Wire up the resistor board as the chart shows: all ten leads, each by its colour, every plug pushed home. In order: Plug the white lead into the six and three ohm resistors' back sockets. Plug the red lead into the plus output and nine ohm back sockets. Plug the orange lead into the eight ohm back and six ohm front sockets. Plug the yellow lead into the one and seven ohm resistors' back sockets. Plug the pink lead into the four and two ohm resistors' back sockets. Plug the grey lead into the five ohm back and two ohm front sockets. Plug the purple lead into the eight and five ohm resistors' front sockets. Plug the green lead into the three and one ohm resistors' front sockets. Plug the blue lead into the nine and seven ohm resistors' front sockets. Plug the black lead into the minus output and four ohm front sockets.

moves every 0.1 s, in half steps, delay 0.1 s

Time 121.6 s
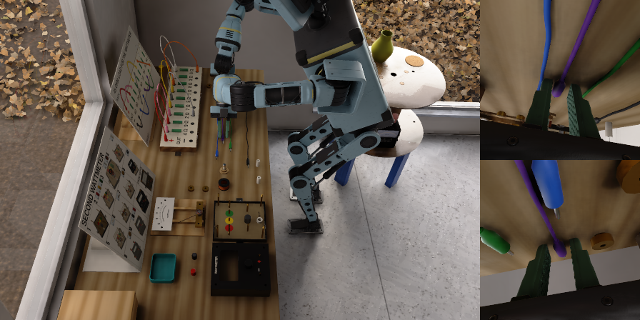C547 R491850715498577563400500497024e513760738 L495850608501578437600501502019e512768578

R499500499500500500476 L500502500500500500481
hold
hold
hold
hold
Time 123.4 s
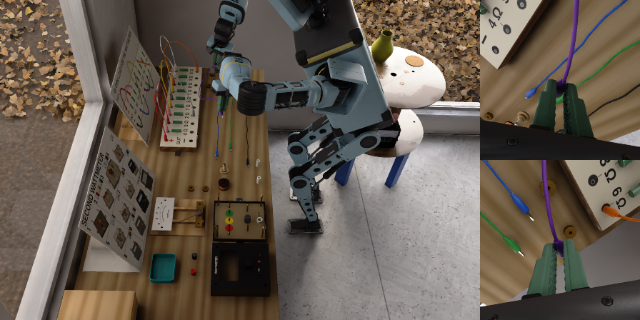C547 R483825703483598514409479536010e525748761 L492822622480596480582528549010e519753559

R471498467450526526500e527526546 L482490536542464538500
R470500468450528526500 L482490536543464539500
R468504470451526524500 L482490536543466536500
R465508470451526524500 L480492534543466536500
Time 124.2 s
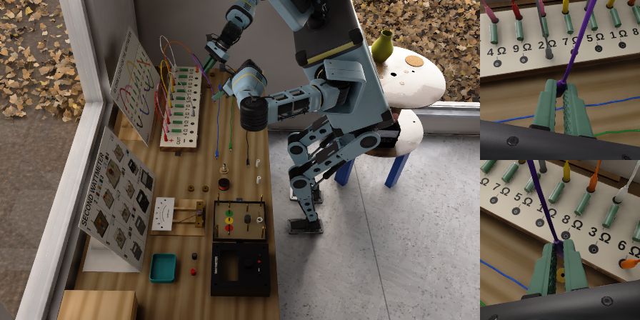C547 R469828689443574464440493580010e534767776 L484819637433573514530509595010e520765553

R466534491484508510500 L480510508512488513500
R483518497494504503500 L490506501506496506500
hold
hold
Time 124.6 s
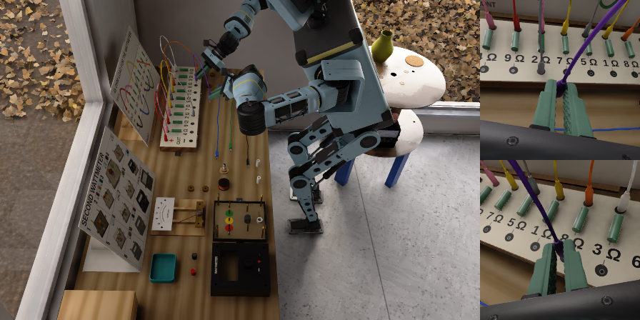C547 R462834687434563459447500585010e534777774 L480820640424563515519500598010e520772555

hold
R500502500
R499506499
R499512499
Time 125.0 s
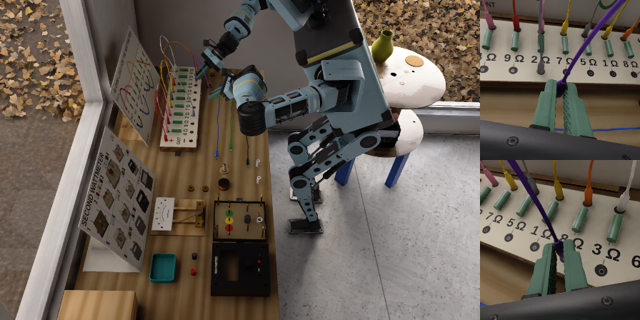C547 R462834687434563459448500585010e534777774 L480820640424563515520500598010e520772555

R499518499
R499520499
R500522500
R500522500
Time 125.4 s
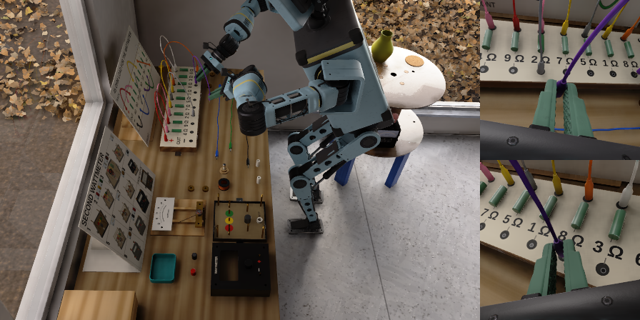C547 R462838687434563460448500585010e534779774 L480820640424563515520500598010e520772555

R500526500
R499526499 L499500501
R499532499 L499500501
R499534499
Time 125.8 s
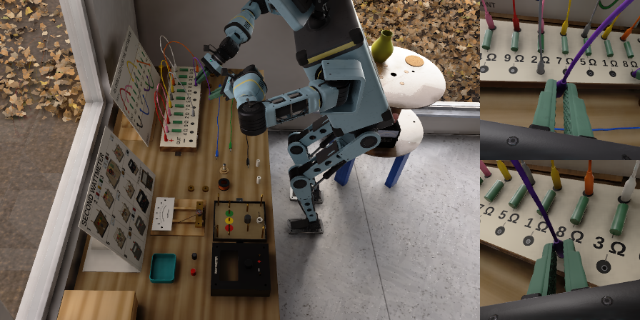C547 R462841687433562459447500585010e534782773 L480820640424563515520500598010e520772555

R500536500e496510493
R500538500e493504493
R500534500
R500526500
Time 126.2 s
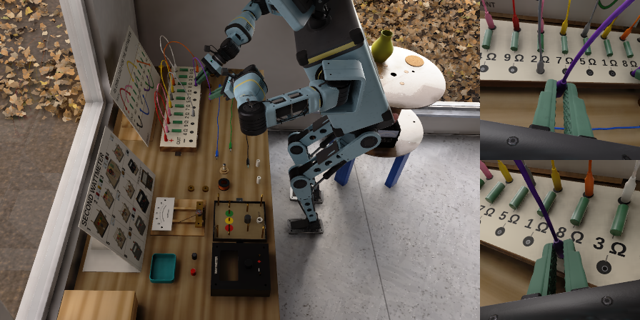C547 R462841687432560458447499585010e535783774 L480820640424563515520500598010e520772555

R500518500
R501508499
R501502499
hold
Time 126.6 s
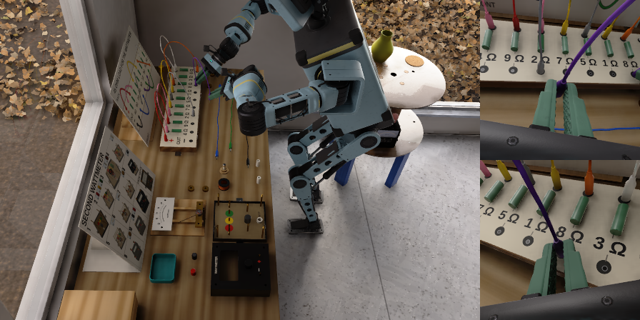C547 R462841687433562459448500585010e534782773 L480820640424563515520500598010e520772555

hold
R501502499500500500514
hold
hold
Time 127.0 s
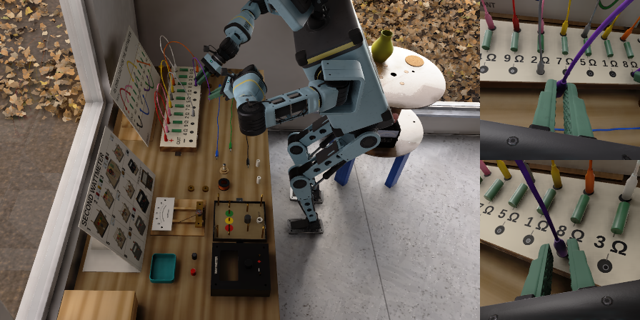C547 R462841687434563459448500585024e534782773 L480820640424563515520500598010e520772555

hold
R503496503
R518478516 L500492503
R538458533500504500500 L497484508500498500500
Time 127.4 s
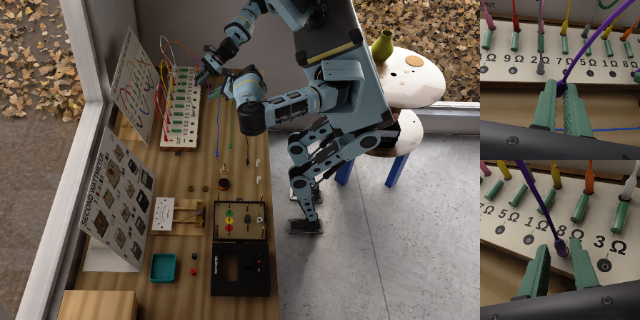C547 R462840687434563459448500585024e534782773 L480820640424563515520500598010e520772555

R551436556500510500500e550460555 L491482520500494500500e487486527
R556424576500516500500e567452564 L482492534500490500500e479492548
R548420593500522500500e577454562 L472506549500486500500e475508569
R539422601499528499500 L465526562500482500500e473522587
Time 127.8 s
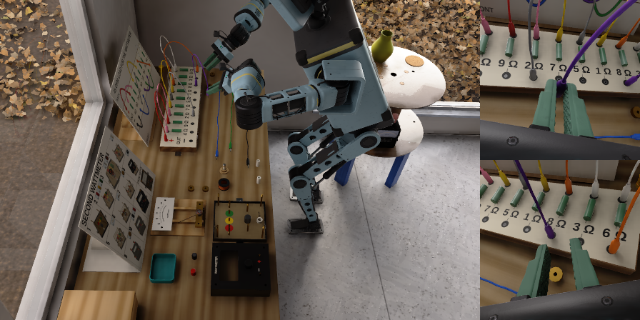C547 R473826700430563465455500589024e544775784 L477817646423563511514500599010e517770561

R526426602499532499500 L452546568500480500500e477534597
R518432597500534500500 L443560568501482501500e485542597
R513454568500524500500 L447560548503486500500e494540572
R505476534500512500500 L457548525e499526542
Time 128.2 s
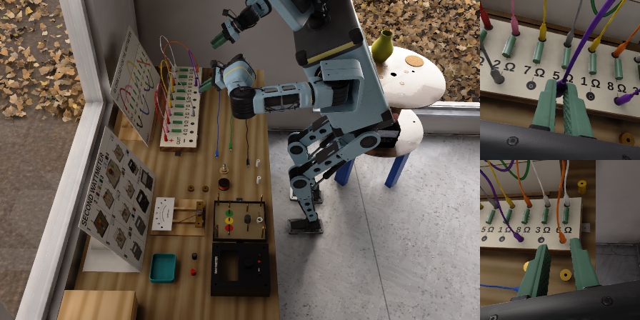C547 R479811721424562482477500597024e561767794 L467828660422563501501500600010e512776581

R500494511 L476530507500498500500e501516516
R499498501500502500500
L499500499
hold
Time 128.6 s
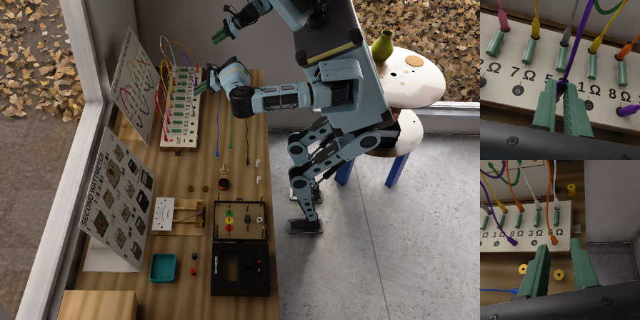C547 R479809724424563484480500598024e564766796 L462833662422563499499499600010e512780587

hold
hold
hold
hold
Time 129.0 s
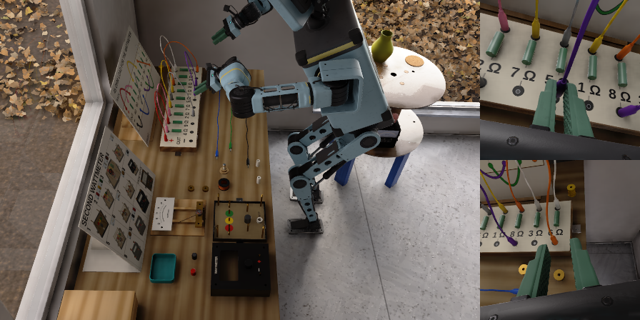C547 R479809724424563484480500598024e564766796 L462833662422563499499499600010e512780586

hold
L500508500
L497516500
L497522500
L500522500
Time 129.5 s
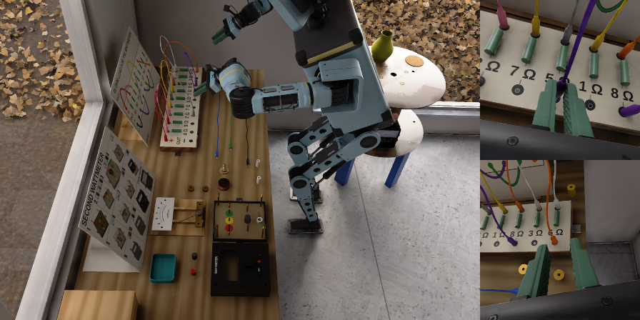C547 R479809724424563484480500598024e564766796 L462835662422563499499499600010e513781587

L500522500
L500524500
L500526500
L500528500
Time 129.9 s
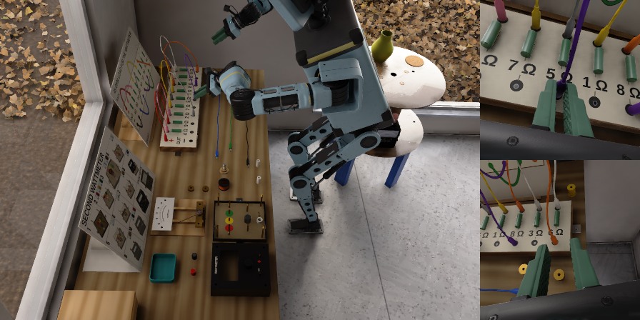C547 R479809724424563484480500598024e564766796 L462838662422563499499499600010e513784587

L499532499
L499536499
L499534499
L499532499
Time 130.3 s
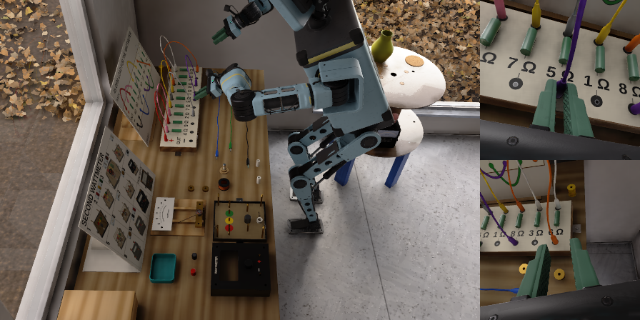C547 R480809723423562484480500598024e564766796 L462840662420560499499499600010e514785587

L499526499
R496502501 L500520500
L500510500
L500500500
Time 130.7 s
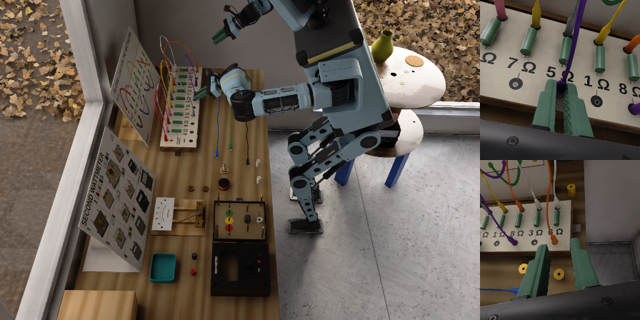C547 R479809724424563484480500598024e564767796 L462840662421561499499499600010e514786587

L500498500
hold
hold
hold
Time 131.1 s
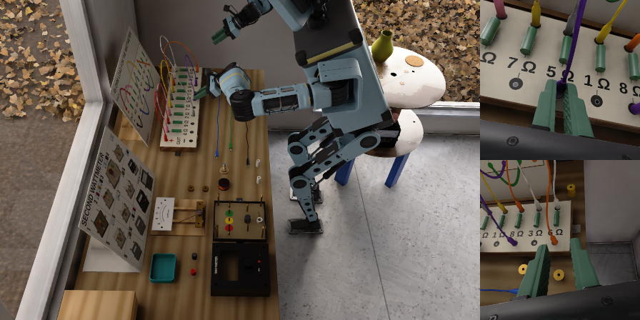C547 R479809724424563484480500598024e564766796 L462840662422563499499499600010e513785587

L500498500
L500498500500500500514
hold
hold
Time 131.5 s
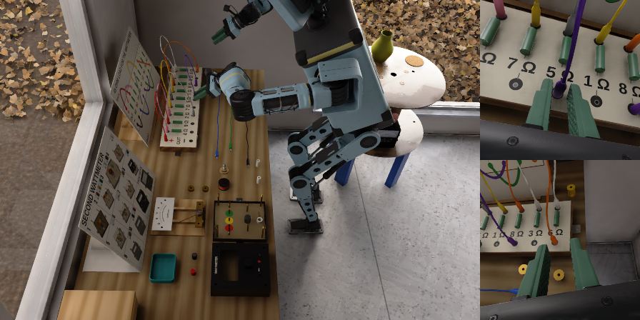C547 R479809724424563484480500598024e564766796 L462839662422563500499499600024e513785587

hold
L501500499
R501494499501500499500 L521486491497504497500e497482486
R506488497 L546470478492508491500e496468467
R511492492506494494500 L565464452482518481500e498452441
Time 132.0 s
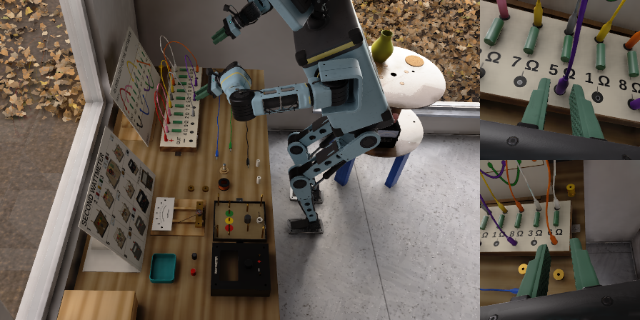C547 R479808724424563485480500598024e564766796 L465837660423564500501501600024e513784586

R519502488511490492500 L572468425471530470500e504440418
R522512482517486486500 L565478412464538462500
R525520476522484482500 L557486412461540460500
R525528474527480479500 L551494418460540458500
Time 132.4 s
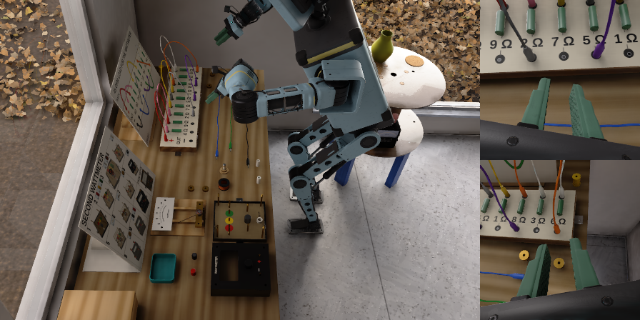C547 R483809720431570485472492596024e562765795 L479831644439579500525520595024e514772571

R526530472530476477500 L547498422460538458500
R526532472533474474500 L544500427461538460500
R526534469536472471500 L540500431461540460500e512462475
R528536468540468467500 L537502434461540460500
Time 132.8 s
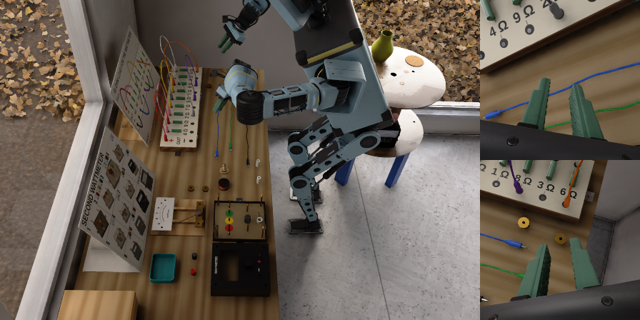C547 R489816715447584492452478585024e552763790 L488831628462592489558533575024e517763560

R528536468542466465500 L534504440461538460500
R529536469543466464500e421478426 L532506447463536461500
R527534471546466464500 L528506454465536464500
R525532471545466466500 L525508459468532467500
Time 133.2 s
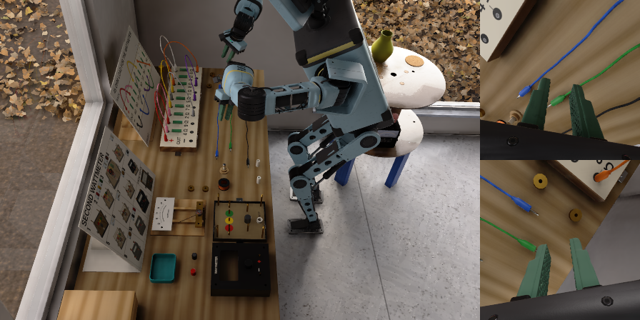C547 R495823708471595510427471561024e536759777 L495831615483594470584530545024e518758558

R525534471543464464500 L523508464470530468500
R523534475543464464500 L520510469471530470500
R522534476546464464500 L518512472472528471500
R519538476546466464500 L517520475472526474500
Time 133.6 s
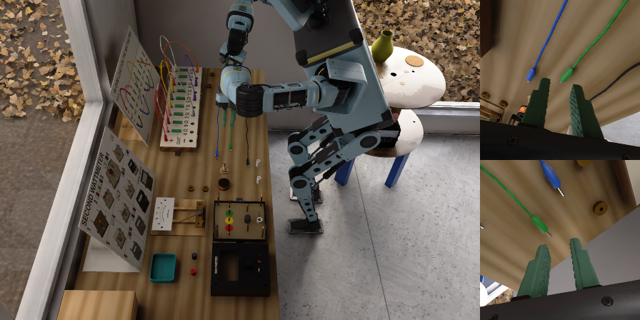C547 R500830702490593536407479530024e522758758 L500833608495587452597516519024e517758562

R516540479542466465500e461512390 L515526478475526477500
R513544488535472472500e474502406 L512532480482520481500
R509544497524480482500e484508435 L509536483488512487500
R504530501513490490500 L504526490493506493500
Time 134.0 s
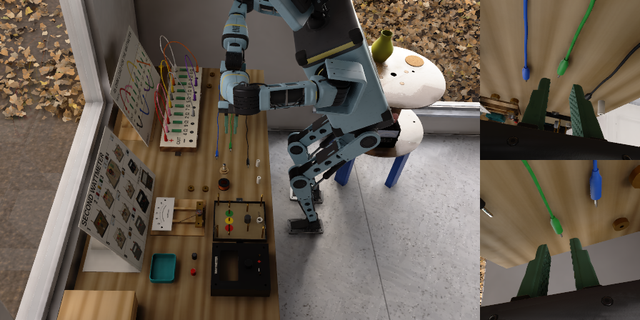C547 R503839698500580560400497504024e513760736 L503839603499579439600502501024e515761567

R500512503504496496500
hold
L500500500
R500502500 L500502500
R501512507 L500514492
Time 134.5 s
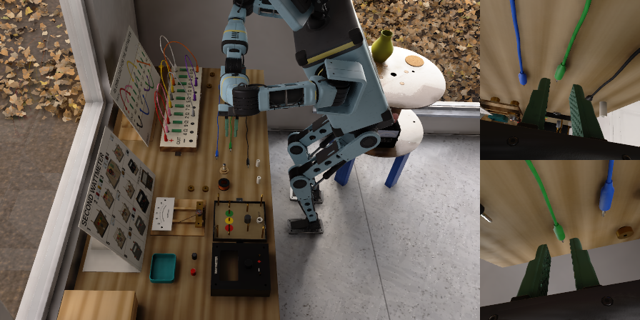C547 R504841699501578563400500501024e512762732 L503842602499578437600500499024e514763569

R501526516 L500526483500502500500
R501534521 L499534479
R500536523499500501500 L499534479
R498526516 L499526484e501506496
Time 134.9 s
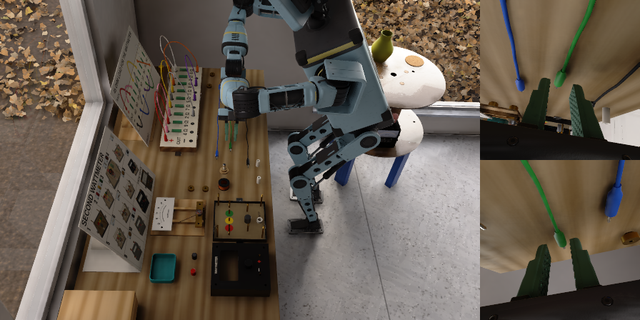C547 R504846702501578563400500501024e512764733 L503846599499578437600500498024e515765567

R498514507 L500514492
R499506501
L500502500
hold
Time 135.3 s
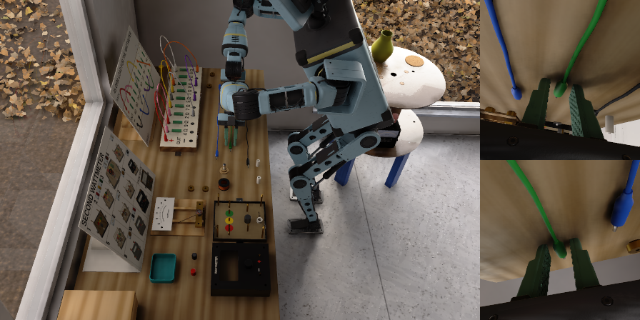C547 R504850704500578563400499501024e512766735 L503850597499578437600500498024e515766566

hold
R501502499500500500476 L500502500500500500476
hold
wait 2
R497488500 L500490500
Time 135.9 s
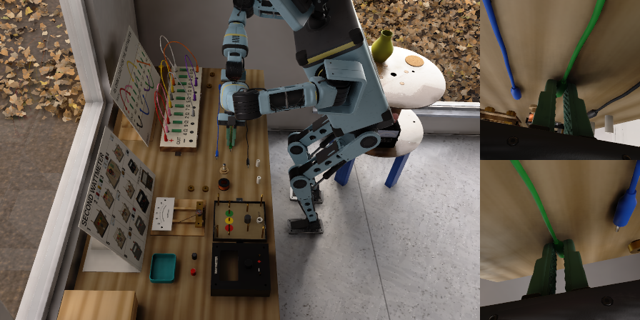C547 R504850704500578563400500501010e512766735 L503850597499578437600500498010e515766567

R497458500 L500460500
R496426501494502503500 L498426507504496504500
R492406500484508507500 L494404523514488512500
R480408497473516515500 L491406539525480520500
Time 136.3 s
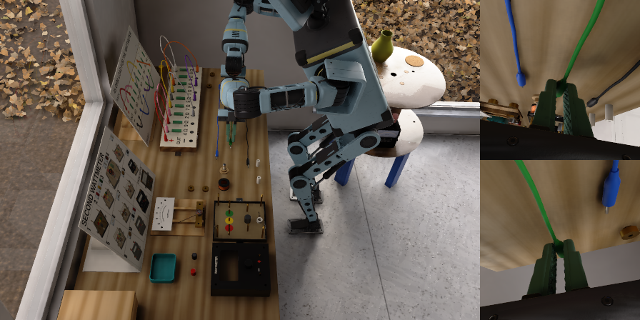C547 R503841704500579561400499501010e513761737 L503842598498579438600501499010e516761564

R470436495461522520500 L486430555536470529500
R465464495454524525500e534480578 L482458565540466533500
R462480495453526526500e537492576 L479472567542464535500
R461486494451526527500e538506574 L477478569543464536500
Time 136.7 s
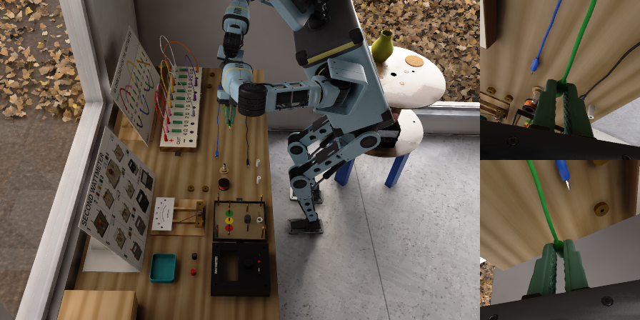C547 R498827703495592539402487518010e519752752 L500826609492590458596518521010e519753559

R461492494453526526500e538516571 L477484566546464536500
R458492493451526527500e541518569 L476486567546464536500
R458496493450526526500e527512540 L475488566543464536500e500508497
R456496495450526526500 L475488566543464536500
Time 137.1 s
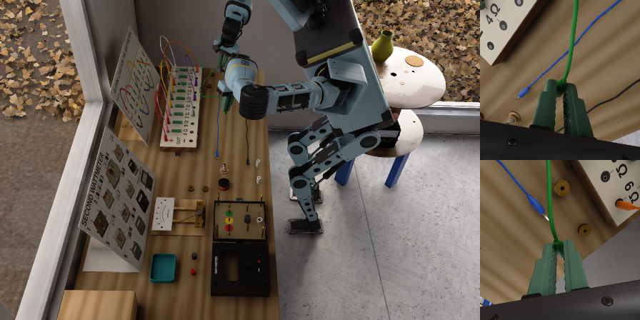C547 R489825701480598508412479543010e528755767 L495822623475596485579529554010e520754556

R455498496451526527500e546546556 L475488566545464538500
R453504498451526527500e544558552 L473494565543464536500
R451506498451526527500e542548543 L470492564545464538500
R448508498451524527500 L468494562543464536500
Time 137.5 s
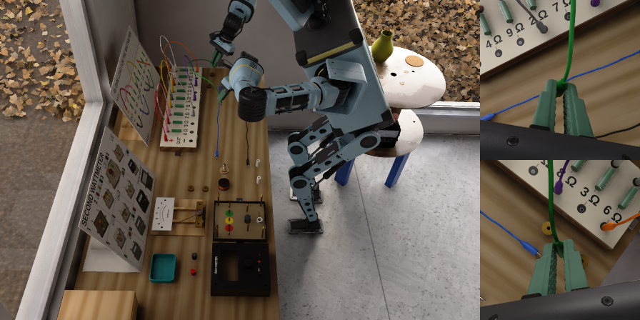C547 R479825700459589479427482567010e537762779 L490820637452587505553525581010e518758558

R441516499451526527500 L465496559545462538500
R439528500456524523500 L465500553540466533500
R446538502469516516500 L468506539529476525500
R459536501483510511500 L476510521517488514500
